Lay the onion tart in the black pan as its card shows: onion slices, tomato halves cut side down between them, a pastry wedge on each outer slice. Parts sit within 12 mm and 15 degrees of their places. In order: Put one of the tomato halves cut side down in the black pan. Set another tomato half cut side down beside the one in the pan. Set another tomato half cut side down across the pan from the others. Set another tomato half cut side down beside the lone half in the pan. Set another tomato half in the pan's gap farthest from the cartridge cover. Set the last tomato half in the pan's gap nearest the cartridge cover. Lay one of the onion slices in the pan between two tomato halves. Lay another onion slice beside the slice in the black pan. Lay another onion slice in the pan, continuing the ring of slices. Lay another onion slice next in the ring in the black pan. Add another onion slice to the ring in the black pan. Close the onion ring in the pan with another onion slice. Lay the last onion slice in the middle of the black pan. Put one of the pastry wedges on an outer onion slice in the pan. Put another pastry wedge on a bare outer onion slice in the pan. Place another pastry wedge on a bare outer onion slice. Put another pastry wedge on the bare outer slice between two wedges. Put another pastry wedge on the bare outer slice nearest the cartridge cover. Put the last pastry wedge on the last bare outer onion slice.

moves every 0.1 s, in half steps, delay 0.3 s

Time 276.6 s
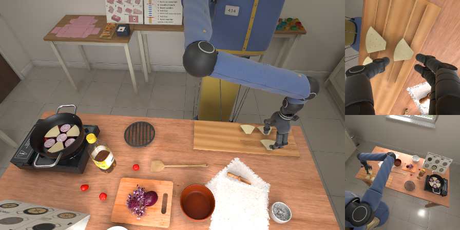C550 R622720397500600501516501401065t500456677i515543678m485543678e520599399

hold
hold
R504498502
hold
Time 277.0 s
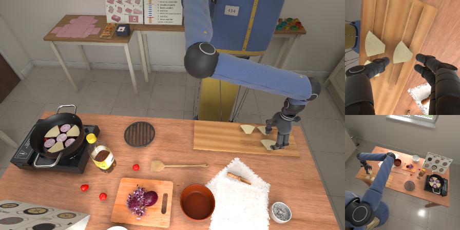C550 R622720397500600501516501401065t500456677i515543678m485543678e520599399

R502500501
hold
R502500501
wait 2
R504514502497504501500t500496500i500504500m500503500
R504528500
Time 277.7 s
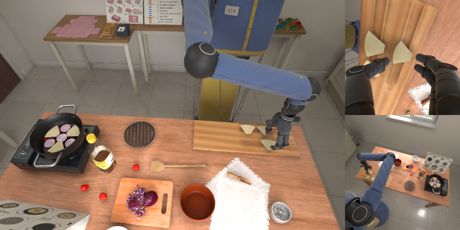C550 R622720397500600501516501401065t500456677i515543678m485543678e520599399

R504534502499504502500
R502534501500504500500
R501532503
R500526500
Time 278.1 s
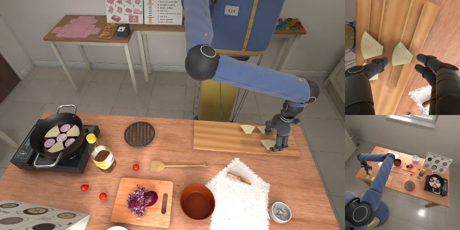C550 R623725396499600500513500401071t500452676i515546678m485546678e522603399

R501518503
R501510503
hold
Rm500501500
